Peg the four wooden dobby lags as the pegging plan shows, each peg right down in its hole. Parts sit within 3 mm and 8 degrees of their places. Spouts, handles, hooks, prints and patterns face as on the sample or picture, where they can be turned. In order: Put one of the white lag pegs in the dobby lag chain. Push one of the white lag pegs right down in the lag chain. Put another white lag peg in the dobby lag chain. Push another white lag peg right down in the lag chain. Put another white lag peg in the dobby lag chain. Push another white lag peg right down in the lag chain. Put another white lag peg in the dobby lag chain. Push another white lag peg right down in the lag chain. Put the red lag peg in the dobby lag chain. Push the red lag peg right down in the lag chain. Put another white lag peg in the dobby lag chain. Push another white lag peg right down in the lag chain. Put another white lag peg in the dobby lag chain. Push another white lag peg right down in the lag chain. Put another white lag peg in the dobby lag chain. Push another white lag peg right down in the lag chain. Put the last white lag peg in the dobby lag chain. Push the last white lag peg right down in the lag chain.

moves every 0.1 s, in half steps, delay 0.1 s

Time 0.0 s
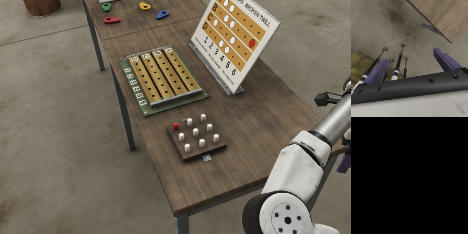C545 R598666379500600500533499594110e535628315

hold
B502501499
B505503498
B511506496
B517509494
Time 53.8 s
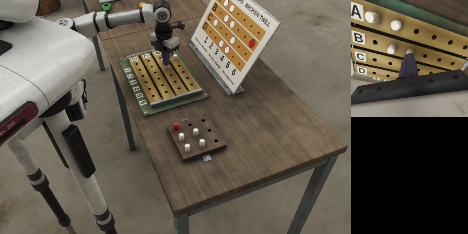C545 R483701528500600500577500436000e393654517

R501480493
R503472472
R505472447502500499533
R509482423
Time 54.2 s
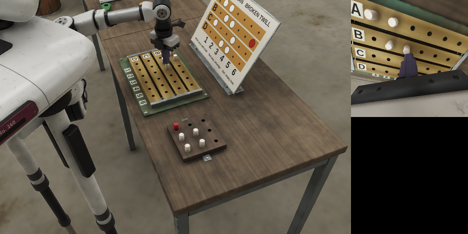C545 R484697524500600500577500436000e394652517

R511494407
R511500398
R512500396
R511500398
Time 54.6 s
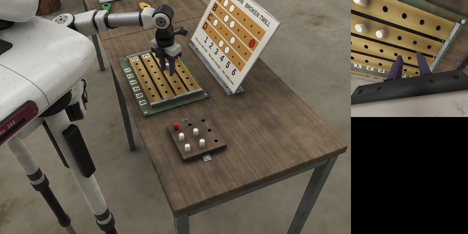C545 R486696504500600501577500436033e395650517

R511500398
R511500398
R513500398
R511500398
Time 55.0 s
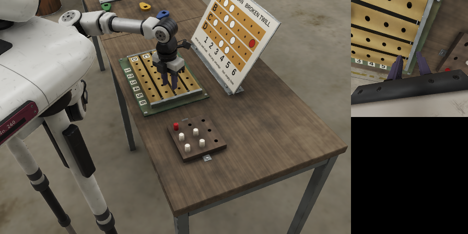C545 R487695485500600501577500436033e403647517

R511500398
R513500398
R512502400
R510512405
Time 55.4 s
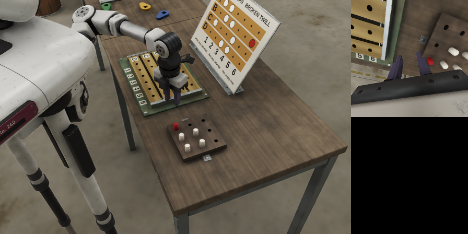C545 R490695463500600500577500436033e417643517

R509524414
R508538439
R504548465
R501546484
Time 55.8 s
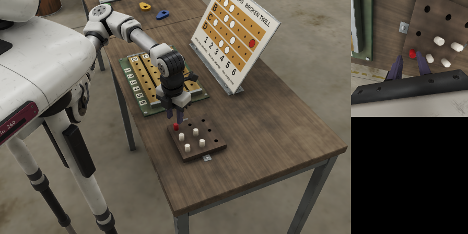C545 R491702444500600500577500436033e432642514

R500538496
R500522500
hold
hold
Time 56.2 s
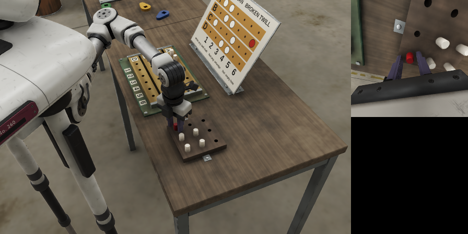C545 R491708443500600500577500436033e434645514

hold
R500500500501500502467
hold
hold
hold
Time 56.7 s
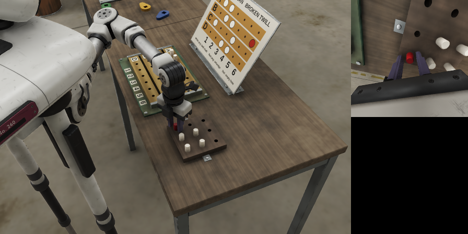C545 R491708443500600500577500436024e435645514

hold
hold
R500492500
R500478500
R501462502
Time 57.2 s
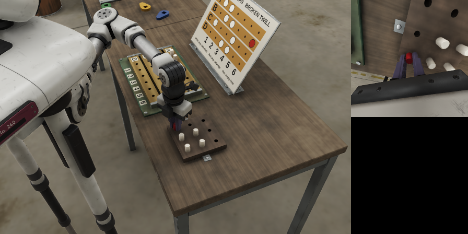C545 R491708443500600500577500436016e435645514

R501450506
R501446517
R501450537
R503460560
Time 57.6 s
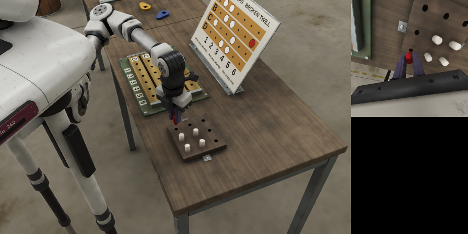C545 R492699444500600500577500436016e432640514

R505474583
R506488600
R506498609
R506502614
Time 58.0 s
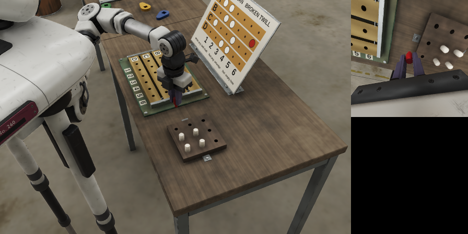C545 R493692461500600500577500436016e421642516

R507504616
R507510607
R507520592
R505526568
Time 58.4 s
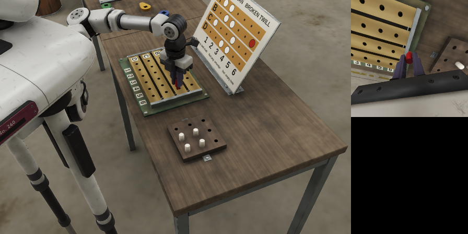C545 R494693485500600500577500436016e410646517

R503528545
R502520523
R501510508
R500502500499500498500
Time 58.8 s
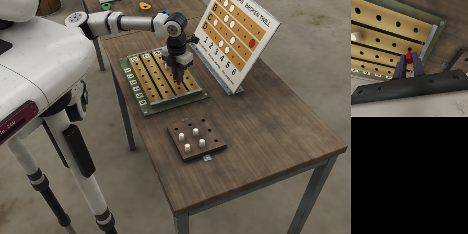C545 R495698496499600500577501436016e408649518

hold
hold
R502512499
R502524499
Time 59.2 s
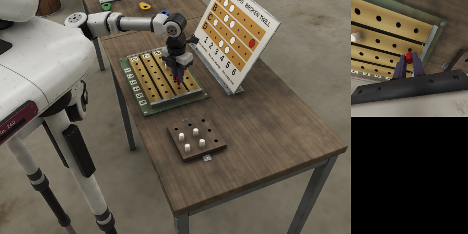C545 R495698496500600500577500436016e407650518

R501526497
R500522500
R500524500
R500528500
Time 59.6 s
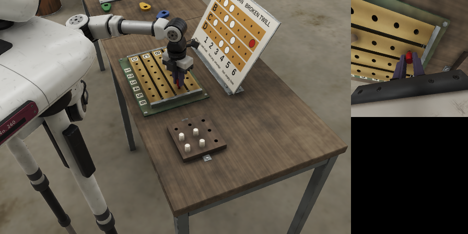C545 R495703496500600500577500436016e407652518

R500538500
R500542500
R500526500
R500506500
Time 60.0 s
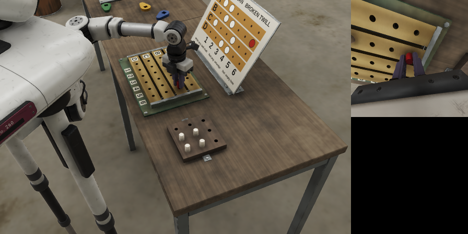C545 R496705496501600501577499436017e407654518

R500502500
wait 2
R500502500500500500510
R500502500500500500508
hold
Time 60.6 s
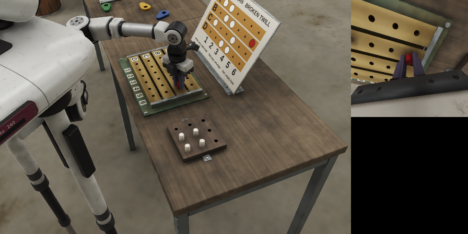C545 R496706496500600500577500436016e407653518

hold
R500500500
hold
R498482501
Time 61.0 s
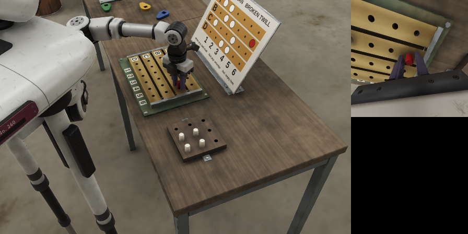C545 R496706496500600500577500436026e407654518

R498456501
R498452501501500502476
R500474500
R500494500
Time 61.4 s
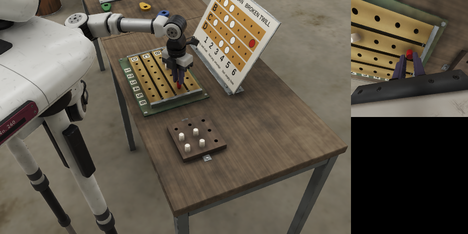C545 R495700496500600500577500436017e407650518

hold
R500504500
R500512500
R500520500
